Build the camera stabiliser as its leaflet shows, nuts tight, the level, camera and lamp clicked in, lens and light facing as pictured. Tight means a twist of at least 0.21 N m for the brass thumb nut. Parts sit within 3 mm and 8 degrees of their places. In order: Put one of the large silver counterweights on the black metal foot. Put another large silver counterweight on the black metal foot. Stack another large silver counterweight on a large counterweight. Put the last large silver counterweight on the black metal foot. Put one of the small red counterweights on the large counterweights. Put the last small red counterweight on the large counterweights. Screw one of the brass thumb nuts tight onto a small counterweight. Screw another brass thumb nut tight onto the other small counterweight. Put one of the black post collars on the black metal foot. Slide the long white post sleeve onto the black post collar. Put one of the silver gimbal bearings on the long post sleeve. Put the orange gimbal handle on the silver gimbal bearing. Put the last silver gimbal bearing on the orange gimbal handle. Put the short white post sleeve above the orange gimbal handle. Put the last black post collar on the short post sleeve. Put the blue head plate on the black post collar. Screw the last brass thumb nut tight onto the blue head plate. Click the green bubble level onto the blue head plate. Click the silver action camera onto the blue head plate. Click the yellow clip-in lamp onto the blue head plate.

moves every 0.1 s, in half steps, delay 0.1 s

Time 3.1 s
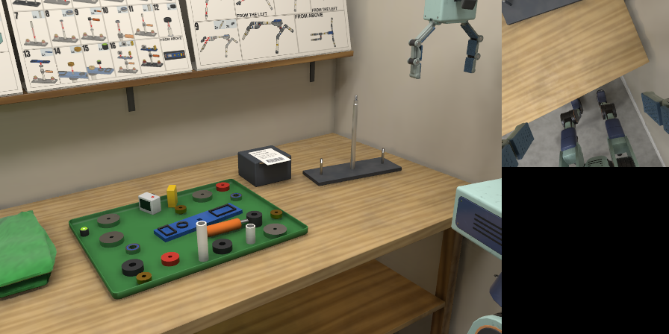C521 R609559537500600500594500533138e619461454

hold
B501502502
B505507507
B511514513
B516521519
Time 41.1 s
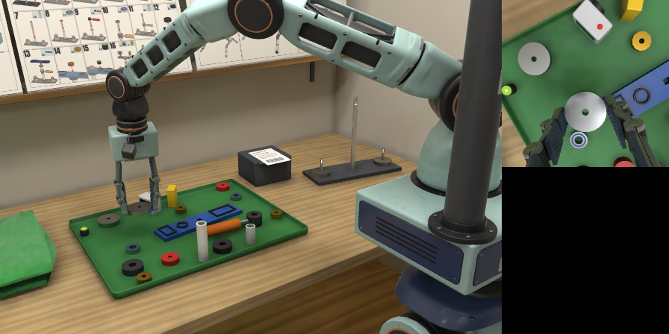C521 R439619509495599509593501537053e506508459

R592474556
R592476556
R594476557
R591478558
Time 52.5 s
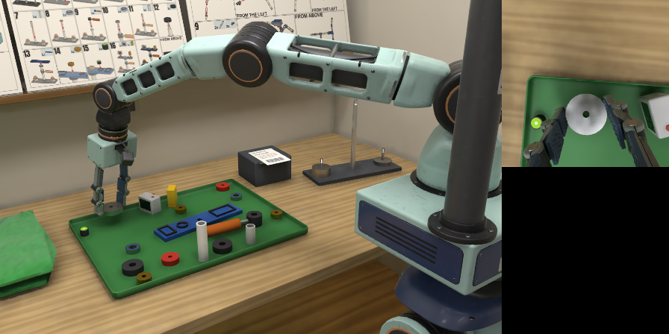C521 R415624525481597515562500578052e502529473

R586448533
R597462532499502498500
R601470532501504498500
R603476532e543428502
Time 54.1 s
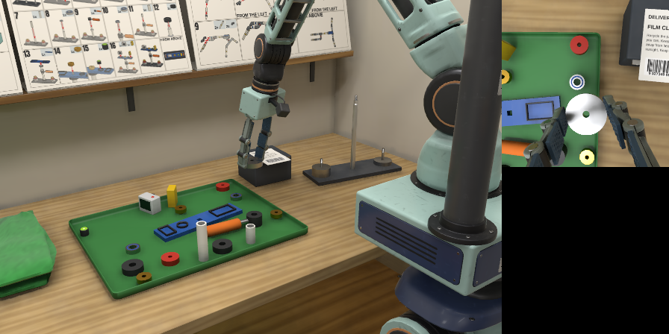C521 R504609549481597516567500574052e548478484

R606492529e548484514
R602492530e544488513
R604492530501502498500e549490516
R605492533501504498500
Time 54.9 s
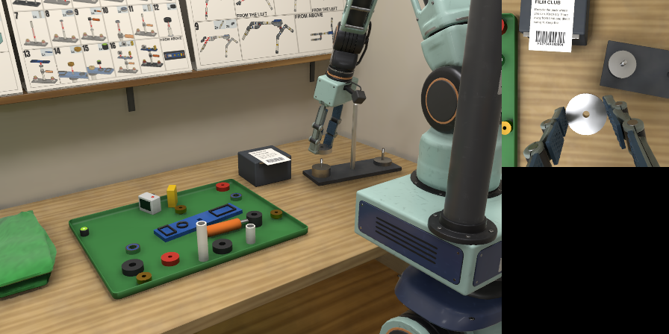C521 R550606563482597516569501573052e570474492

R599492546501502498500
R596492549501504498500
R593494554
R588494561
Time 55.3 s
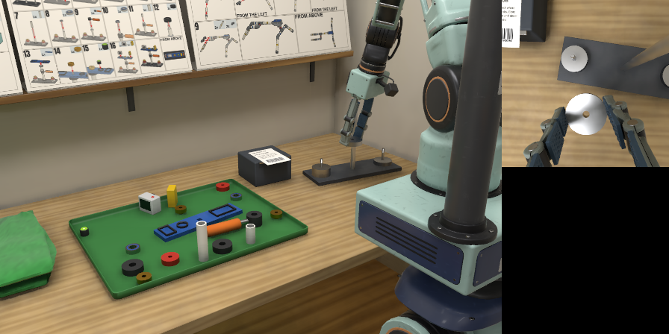C521 R571604573483597517570500572052e579476498

R584498568501502498500
R574500576502504501500e521540548
R565504584502504501500
R552512592
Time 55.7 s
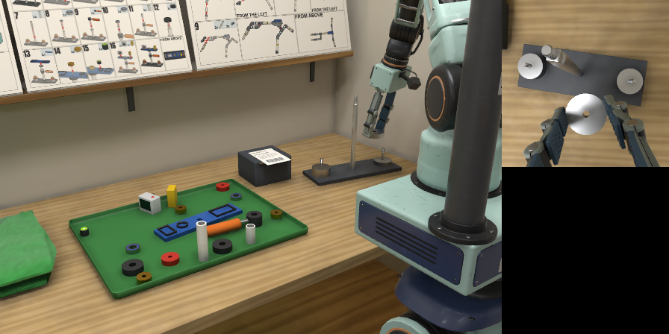C521 R588605590483597516571501570052e585485508

R539520595502502499500
R519532585502504499500
R506538566
R499536539
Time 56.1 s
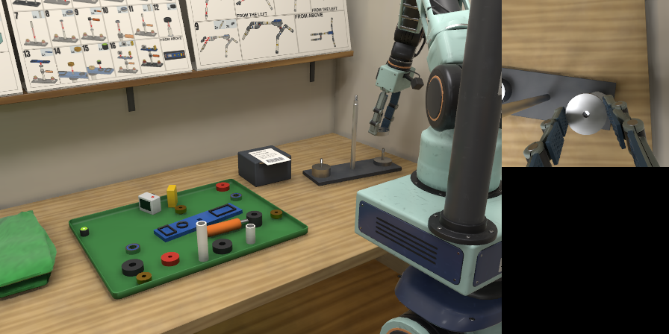C521 R593611607484597516572501569052e587500521

R497528516
R499514504
hold
hold
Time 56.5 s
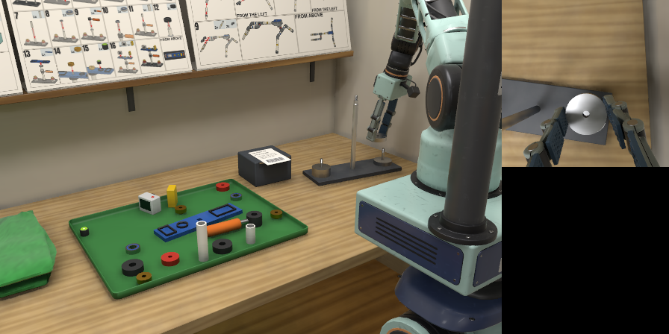C521 R593615610484597518572500569052e588504523

hold
hold
R510504486
R522510475
R521516477
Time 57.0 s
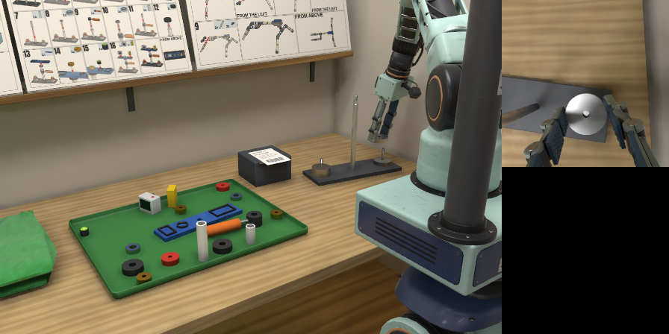C521 R595616607484597518572499569052e589502522

R513520485
R504522495
R501522498498500499500
R504520501494500505500
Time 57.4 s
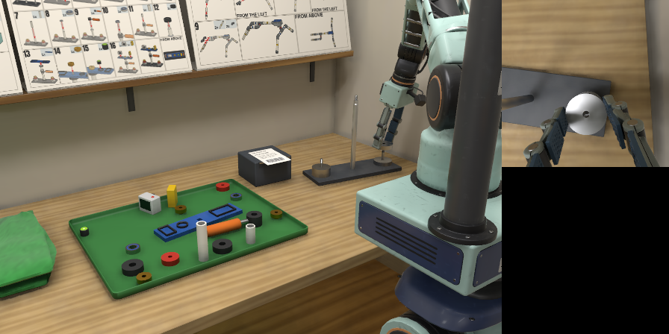C521 R597621605484597517572500569052e591504523

R505516504493500508500
R505514504496500507500
R502514501
hold
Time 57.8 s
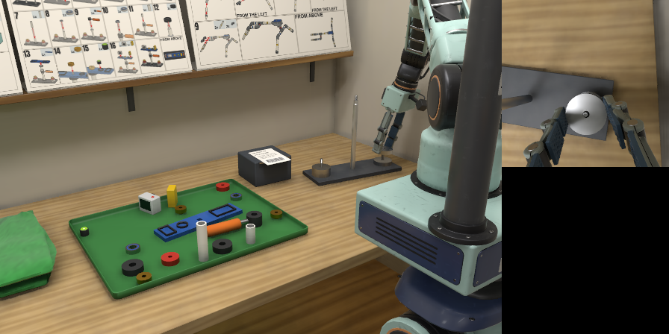C521 R597625606479597514572506569052e593508525

hold
hold
R500504500503500497500
R499510498506500493500
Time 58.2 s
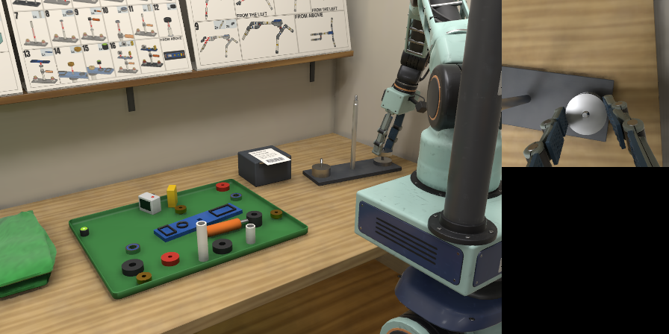C521 R597626606480597515572504569052e593508525

R499514498506500493500
R499516498504500495500
R499516498
R501514498
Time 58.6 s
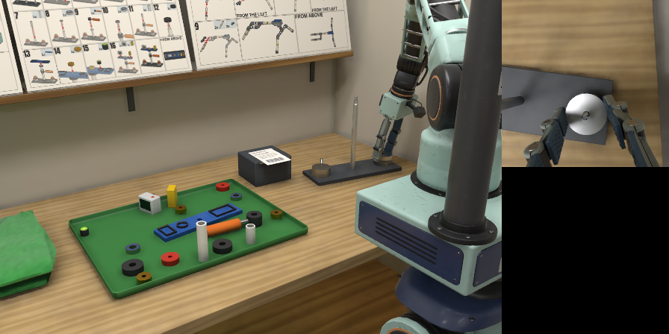C521 R597629605484597518572499569052e591508525

R500508500
hold
hold
R500502500500500500514
hold
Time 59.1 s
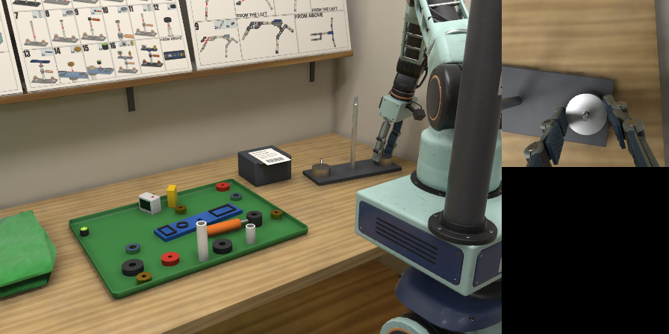C521 R597630605484597518572500569052e592508526

hold
hold
hold
hold
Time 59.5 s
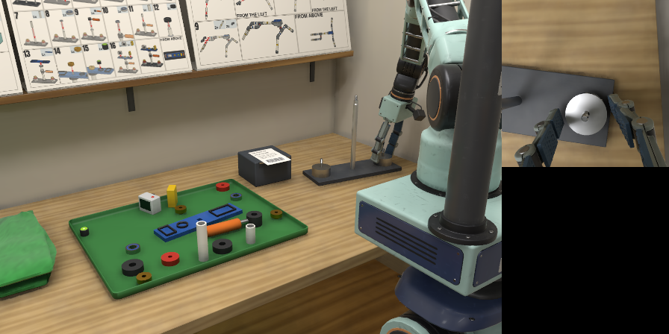C521 R597630605484597518572500569066e592509526

R500488500
R499466498
R493442488
R486428471500502500500
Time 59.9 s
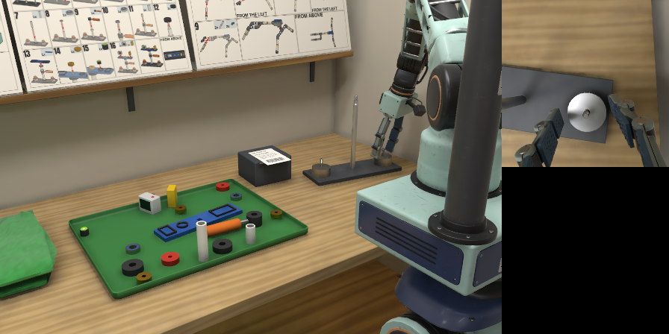C521 R596623604484597518572500569066e591503523

R475428451
R459438432498502499500
R443454423498504499500
R430468419e457438440
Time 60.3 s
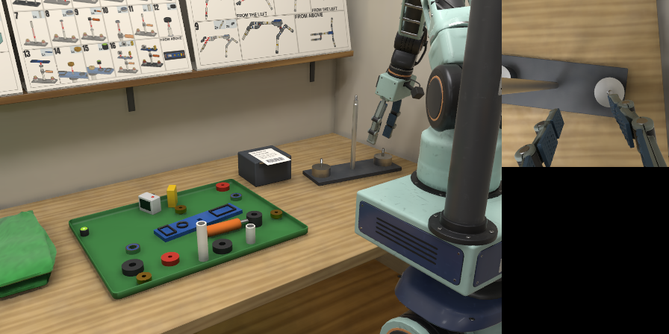C521 R588610591484597519574499567066e585487511

R423480419498504499500e456450445
R418490424e456460450
R414496429496502499486
R413500433494504498500
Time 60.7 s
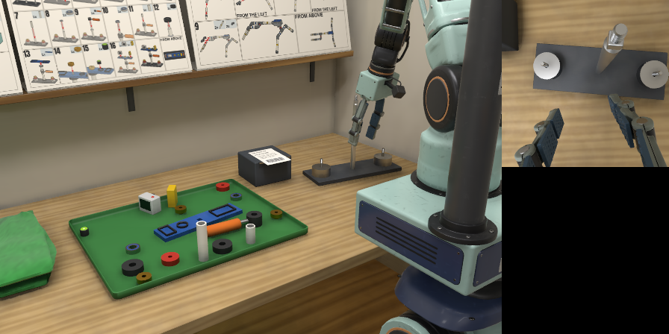C521 R570607574485597519576499565065e576478499

R409502434494504498500
R408502438494502498500
R405504439495502496500
R405504441
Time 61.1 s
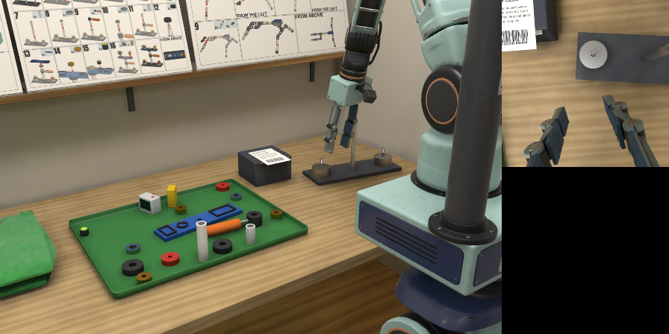C521 R550608561488598516577499563052e565474491

R402504442496502499500
R404504443494504498500
R404504445
R402504444497502497500
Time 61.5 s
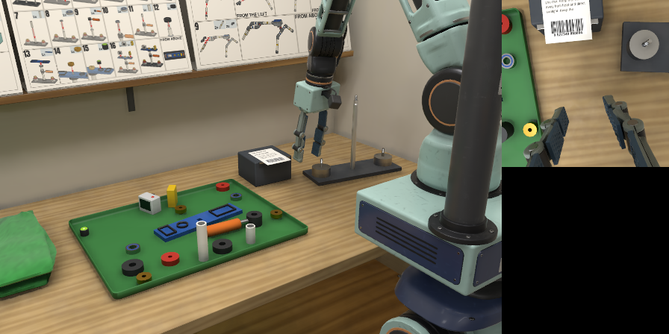C521 R529608549490599514579500562052e554474483

R402504444495502496500
R402506444494502498500
R404504443496504499500e448514464
R407504442496504499500e447516462
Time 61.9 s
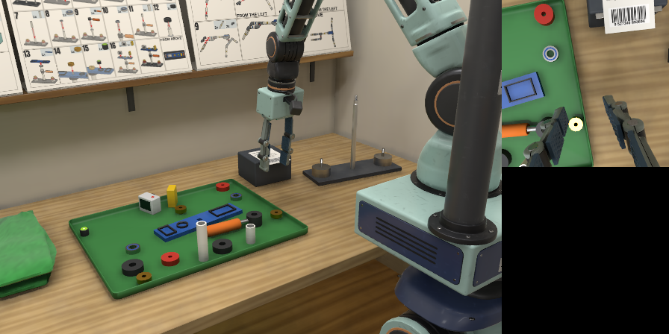C521 R508609537493599511580499560052e542477476

R405504441496502499500
R405504439496502499500
R408504436496502499500
R409504432497502497500
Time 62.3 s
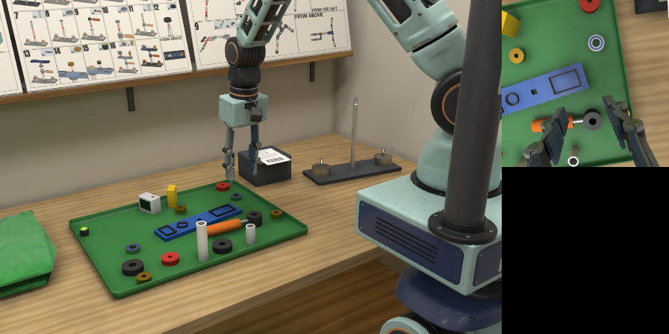C521 R487610523495600508581500558052e532481468

R412506431497504497500
R417506426496504499500
R422506419494504498500
R428506417494504498500
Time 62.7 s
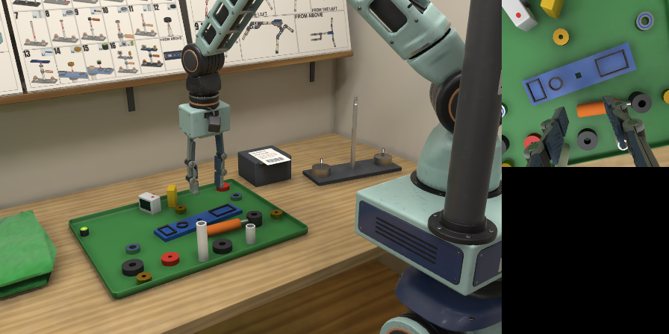C521 R469611507498600505583499555052e523486460

R436510411494502498500
R446514405494502498500
R460516403494504498500
R473518413496504499500
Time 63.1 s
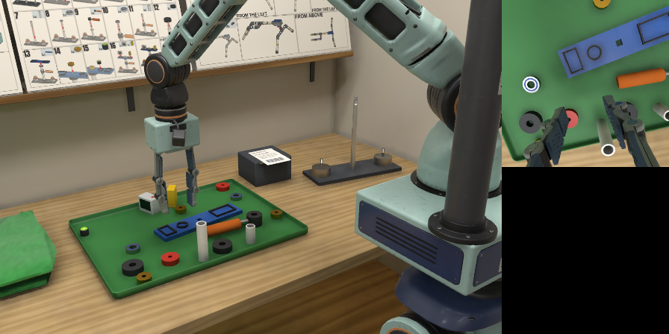C521 R456614487500600502585499553052e517491452

R485520435e489510466
R493522458498500499500e490512478
R497518480e494508492
R500508494498500501500
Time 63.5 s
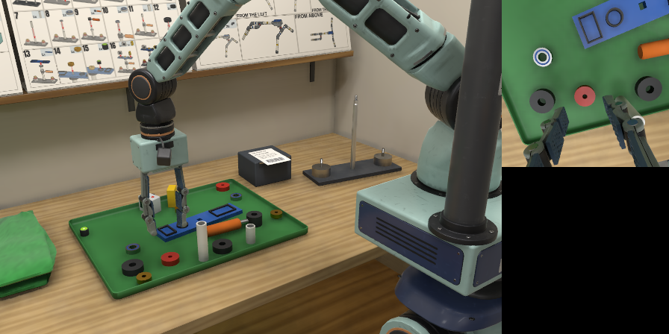C521 R454618477500600501585499553052e515493447

hold
hold
hold
R499520502
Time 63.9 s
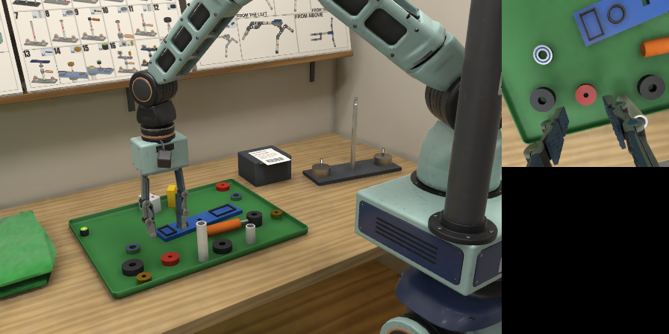C521 R454619477500600500585500553052e515493447

R501538502
R501546502
R499544502
R500544500
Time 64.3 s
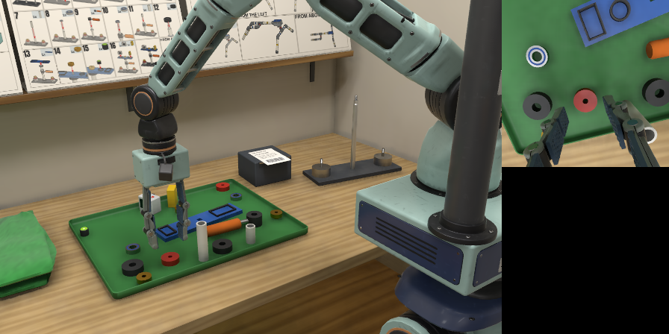C521 R455628477500600500585500553052e512498449

R500540500
R500534500
R500528500
R500516500
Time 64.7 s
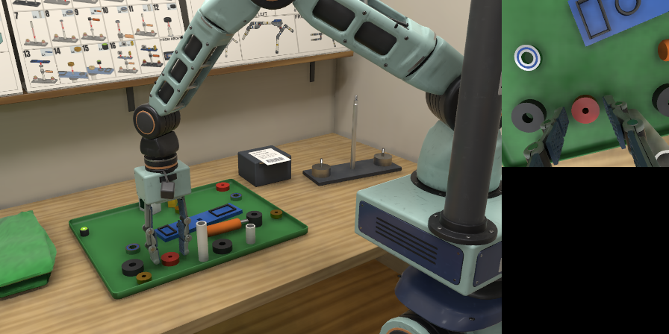C521 R454635477500600500585500553052e509502450

hold
hold
R502500501500502500481
hold
R500500500
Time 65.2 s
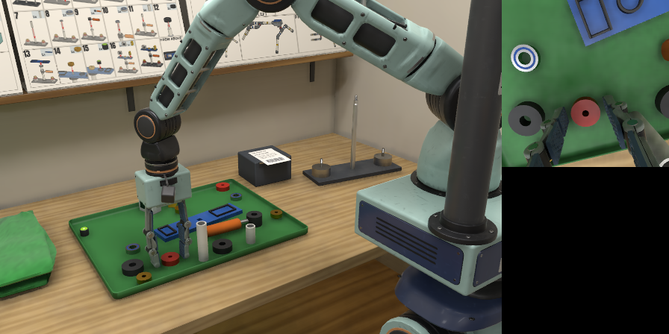C521 R455636477500600500585500552045e509502450

hold
hold
hold
R499484502500500500490
R500466508500500500490
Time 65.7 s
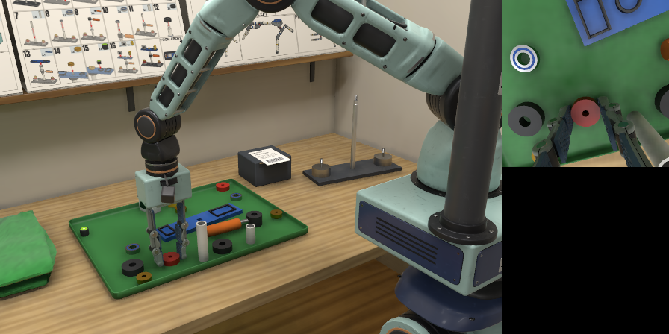C521 R455636477500600500586500552038e509502450

R498456529500500500490
R501456554500502500500
R509460578500504500500
R519464593500504500500
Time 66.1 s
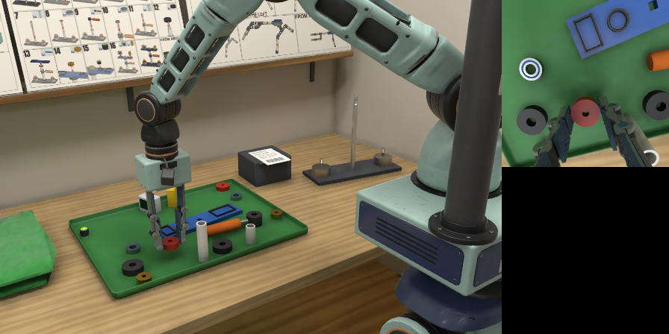C521 R455627485500600500586500551037e512498454

R531470594500504500500
R542474591500504500500
R555478585500504500500e521482535
R562480581501504498500e524482532
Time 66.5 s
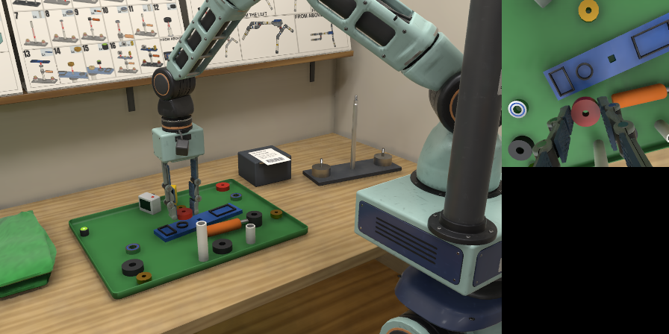C521 R463621506500600500588501548037e517494464

R569480576502504499500e529480536
R574482574e533478537
R577482570500504500500e533480537
R578484569e532482534
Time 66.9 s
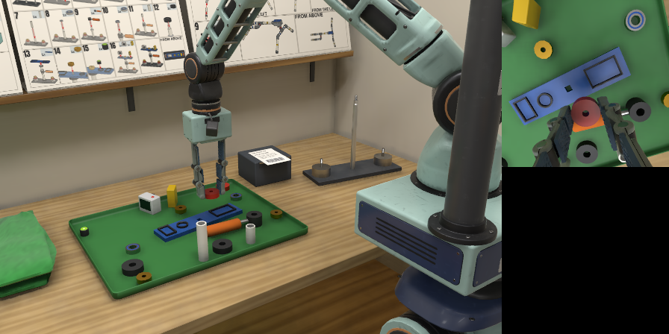C521 R478616522500600500589500546037e524490472

R580484567501504498500
R582484563501504498500
R583482564
R583484564500502500500
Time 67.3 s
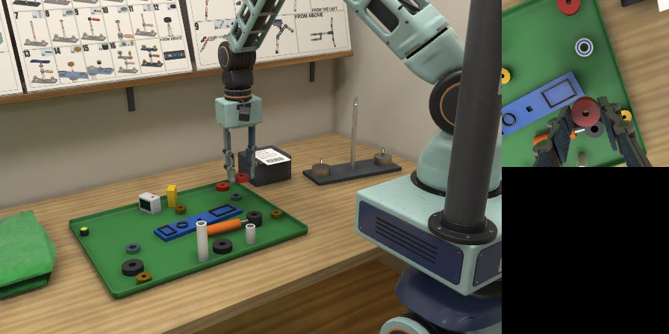C521 R496613536500600500590500544037e532486480

R581484565500504500500
R579484565501504498500
R579484565501504498500
R579484567
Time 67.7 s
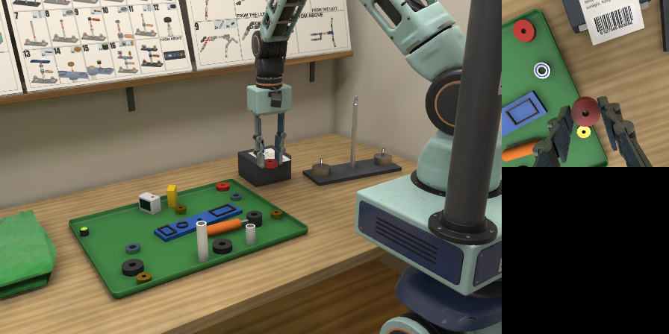C521 R514610550500600500591500542037e539484488

R577486572500504500500
R574490574500504500500
R569494578502504501500e520522545
R563496583
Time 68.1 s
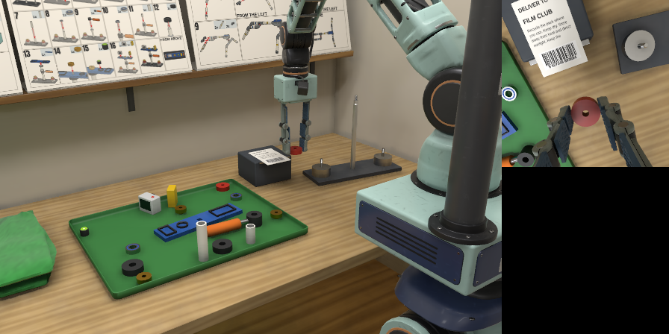C521 R531607566500600499592500539037e546487497

R556504585501504498500
R548512587
R534526577502502501500
R523534559
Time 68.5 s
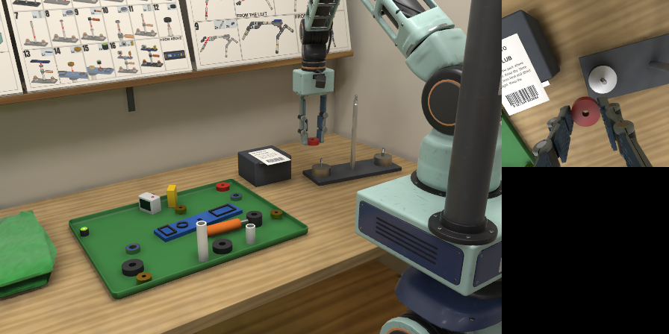C521 R542609584501600499593500537037e550497510

R511534534502502501500
R504526516
R499514504
hold
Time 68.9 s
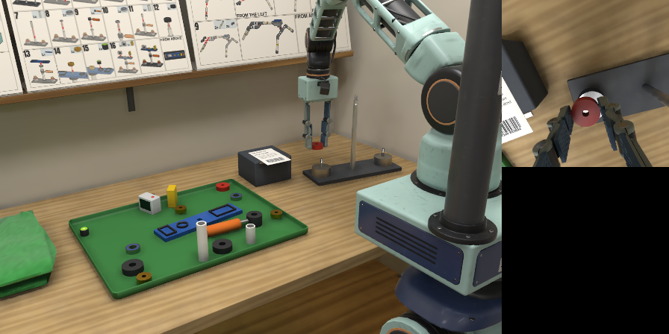C521 R545615591500600499593500536037e550503514

hold
hold
R510506486
R520512475
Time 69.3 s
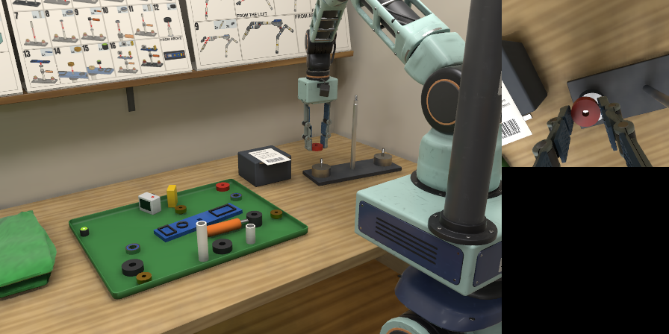C521 R545616590500600500593500536037e550502514

R519518478
R512520489
R504524495
R501522498
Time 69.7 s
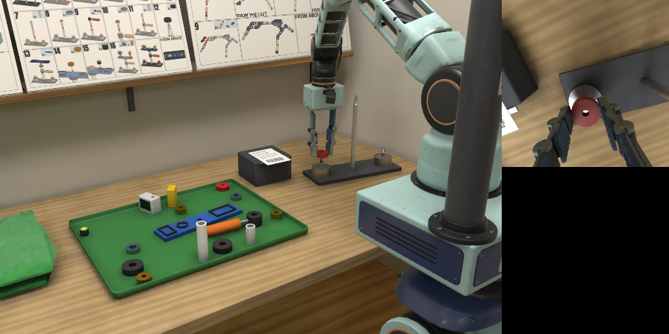C521 R548621586500600500593500536037e551502514

R498520499502500494500
R494516498503500488500
R494514498505500491500
R497514497
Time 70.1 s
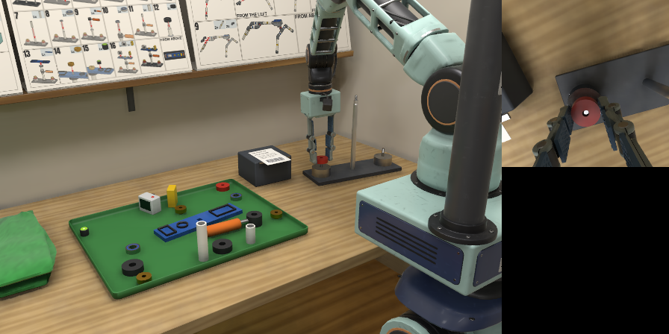C521 R548624587506600502593494536037e547504513

R501518498496500507500
R502518501495500511500
R502512501497500510500
hold
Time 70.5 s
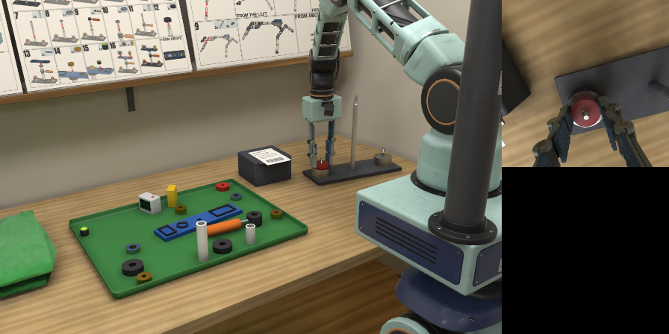C521 R548628587500600500593500536037e550505516

hold
hold
R500500500500500500513
hold
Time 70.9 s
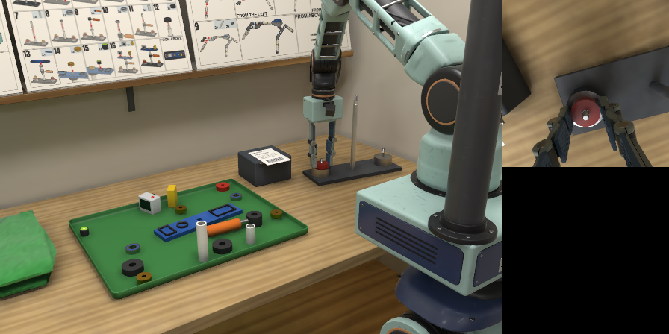C521 R548628587500600500593500536039e551505516

hold
hold
R500488500
R500466500
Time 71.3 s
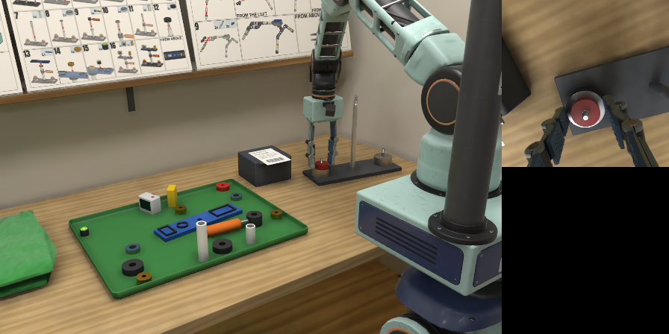C521 R548627587500600500593500536050e551505516

R498446499
R496432499
R483430495498498499500e493470475
R459434490e484474470
